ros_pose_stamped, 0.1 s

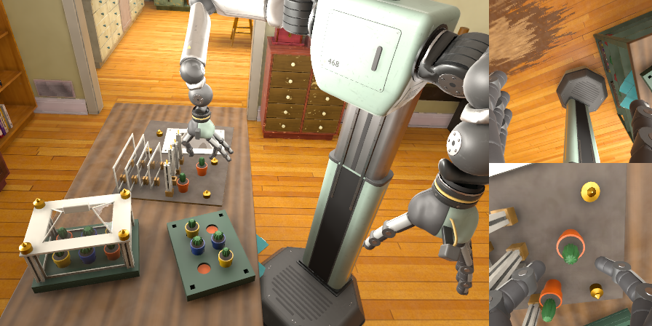R 343 -375 99, 0 0 -100, -65 76 0, 53, tips 0 -37 145, 23 103 129, 0 34 147, -23 102 129. L 449 382 377, -1 0 -100, 40 -92 0, 126, tips 0 76 145, 23 -74 147, 0 -74 147, -23 -74 147. Base. Camera 931 440 847, -56 -56 -61, -74 67 6
right_pose: {position: {x: 0.3428, y: -0.3746, z: 0.0995}, orientation: {x: -0.347, y: 0.938, z: 0.001, w: 0.002}}
right_gripper: {position: 0.0535}
right_thumb: {thumb_x: 0.0000, thumb_y: -0.0367, thumb_z: 0.1445}
right_index: {index_x: 0.0230, index_y: 0.1025, index_z: 0.1291}
right_middle: {middle_x: 0.0000, middle_y: 0.0344, middle_z: 0.1465}
right_ring: {ring_x: -0.0230, ring_y: 0.1023, ring_z: 0.1289}
left_pose: {position: {x: 0.4485, y: 0.3821, z: 0.3774}, orientation: {x: -0.979, y: -0.206, z: 0.003, w: 0.001}}
left_gripper: {position: 0.1261}
left_thumb: {thumb_x: 0.0000, thumb_y: 0.0757, thumb_z: 0.1449}
left_index: {index_x: 0.0230, index_y: -0.0741, index_z: 0.1465}
left_middle: {middle_x: 0.0000, middle_y: -0.0741, middle_z: 0.1465}
left_ring: {ring_x: -0.0230, ring_y: -0.0741, ring_z: 0.1465}
base: {forward: 0.0000, left: 0.0000, turn_left: 0.000}

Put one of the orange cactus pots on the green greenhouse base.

right_pose: {position: {x: 0.3417, y: -0.3740, z: 0.0948}, orientation: {x: -0.347, y: 0.938, z: 0.001, w: 0.002}}
right_gripper: {position: 0.0541}
right_thumb: {thumb_x: 0.0000, thumb_y: -0.0375, thumb_z: 0.1446}
right_middle: {middle_x: 0.0000, middle_y: 0.0347, middle_z: 0.1465}
right_ring: {ring_x: -0.0230, ring_y: 0.1019, ring_z: 0.1296}
left_pose: {position: {x: 0.4484, y: 0.3820, z: 0.3775}, orientation: {x: -0.979, y: -0.206, z: 0.003, w: 0.001}}
base: {forward: 0.0001, left: -0.0001, turn_left: 0.000}
